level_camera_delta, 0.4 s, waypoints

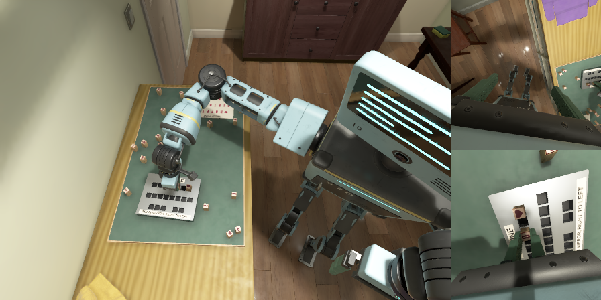R -190 897 414, 0 100 -1, -12 -1 -99, 17. L 251 503 35, 0 100 0, -84 0 53, 110. Base. Camera 949, 0 84 54, 100 0 0

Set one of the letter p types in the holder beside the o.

R500501500500500500514 L500500500 B500500500
